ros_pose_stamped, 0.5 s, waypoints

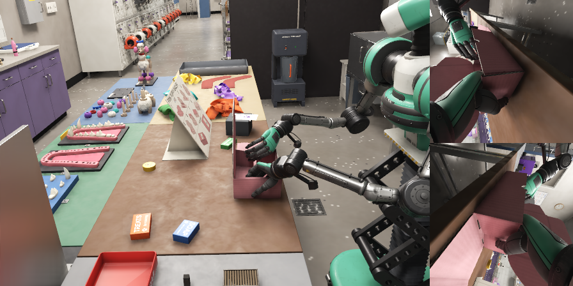R 578 -107 851, 87 -4 -50, 6 100 2, 3, tips 14 39 125, 21 57 126, 4 56 126, -13 54 122, -27 53 110. L 583 111 825, 67 0 -74, 6 100 5, 3, tips 18 -38 123, 21 -57 124, 4 -57 125, -12 -57 121, -27 -56 108. Base. Camera 663 1177 1476, 4 -92 -40, -100 -2 -5
right_pose: {position: {x: 0.5775, y: -0.1069, z: 0.8508}, orientation: {x: 0.030, y: 0.865, z: -0.006, w: 0.501}}
right_gripper: {position: 0.0027}
right_thumb: {thumb_x: 0.0144, thumb_y: 0.0390, thumb_z: 0.1248}
right_index: {index_x: 0.0209, index_y: 0.0572, index_z: 0.1257}
right_middle: {middle_x: 0.0043, middle_y: 0.0561, middle_z: 0.1255}
right_ring: {ring_x: -0.0132, ring_y: 0.0544, ring_z: 0.1215}
right_little: {little_x: -0.0271, little_y: 0.0527, little_z: 0.1095}
left_pose: {position: {x: 0.5829, y: 0.1114, z: 0.8246}, orientation: {x: 0.036, y: 0.933, z: 0.013, w: 0.357}}
left_gripper: {position: 0.0035}
left_thumb: {thumb_x: 0.0179, thumb_y: -0.0382, thumb_z: 0.1229}
left_index: {index_x: 0.0213, index_y: -0.0568, index_z: 0.1242}
left_middle: {middle_x: 0.0039, middle_y: -0.0566, middle_z: 0.1248}
left_ring: {ring_x: -0.0121, ring_y: -0.0565, ring_z: 0.1207}
left_little: {little_x: -0.0271, little_y: -0.0558, little_z: 0.1085}
base: {forward: 0.0000, left: 0.0000, turn_left: 0.000}

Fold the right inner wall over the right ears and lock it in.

right_pose: {position: {x: 0.5710, y: -0.1065, z: 0.9021}, orientation: {x: 0.030, y: 0.864, z: -0.006, w: 0.502}}
right_gripper: {position: 0.0227}
right_thumb: {thumb_x: 0.0153, thumb_y: 0.0273, thumb_z: 0.1248}
right_index: {index_x: 0.0209, index_y: 0.0652, index_z: 0.1257}
right_middle: {middle_x: 0.0045, middle_y: 0.0654, middle_z: 0.1256}
right_ring: {ring_x: -0.0123, ring_y: 0.0662, ring_z: 0.1215}
right_little: {little_x: -0.0272, little_y: 0.0684, little_z: 0.1096}
left_pose: {position: {x: 0.5836, y: 0.1114, z: 0.8193}, orientation: {x: 0.038, y: 0.928, z: 0.009, w: 0.369}}
left_gripper: {position: 0.0000}
left_thumb: {thumb_x: 0.0198, thumb_y: -0.0679, thumb_z: 0.1079}
left_index: {index_x: 0.0201, index_y: -0.0419, index_z: 0.1180}
left_middle: {middle_x: 0.0044, middle_y: -0.0479, middle_z: 0.1212}
left_ring: {ring_x: -0.0117, ring_y: -0.0538, ring_z: 0.1197}
left_little: {little_x: -0.0270, little_y: -0.0553, little_z: 0.1083}
base: {forward: 0.0001, left: 0.0000, turn_left: 0.000}
